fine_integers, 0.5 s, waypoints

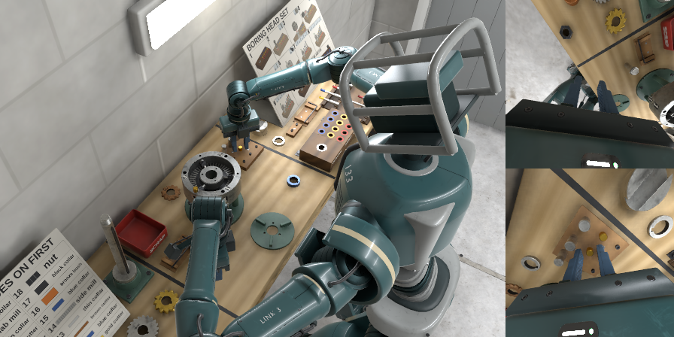R 551 -198 36, 0 0 -100, -64 -77 0, 27. L 313 270 202, 0 0 -100, 72 -69 1, 30. Base. Camera -70 725 1219, 35 -55 -76, -85 -53 0
55125,-19821,3626,29510,-10696,-53,2655,31301,26963,20176,28832,12351,21,3000,0,0,0

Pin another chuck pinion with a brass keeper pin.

55087,-19828,3271,29507,-10696,-51,0,31278,26961,20157,28829,12350,13,3000,-19,-4,-2
